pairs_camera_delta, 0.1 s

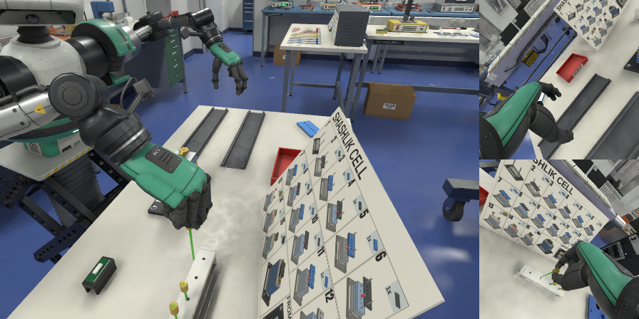R -79 93 435, 0 84 55, 97 12 -19, 0, tips 15 37 124, 16 60 125, 6 45 64, -10 42 57, -22 41 52. L -39 -235 936, 1 84 53, -84 -28 46, 77, tips 15 -1 124, 24 -93 126, 6 -93 125, -10 -40 66, -21 -39 60. Base. Camera 496, 0 -84 -54

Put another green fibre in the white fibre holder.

R: position x=+3 y=+13 z=-4 rotation rx=-0.2 ry=+0.2 rz=-0.2 grip=-1 thumb thumb_x=+1 thumb_y=+7 thumb_z=-2 index index_x=+1 index_y=-7 index_z=-2 middle middle_x=+0 middle_y=+0 middle_z=+0 ring ring_x=+0 ring_y=+0 ring_z=+0 little little_x=+0 little_y=+0 little_z=+0 | L: position x=+0 y=+0 z=+0 grip=+1 thumb thumb_x=+0 thumb_y=+0 thumb_z=+0 middle middle_x=+0 middle_y=+0 middle_z=+0 ring ring_x=+0 ring_y=+0 ring_z=+0 little little_x=+0 little_y=+0 little_z=+0 | base forward=+0 left=+0 turn_left=+0.0
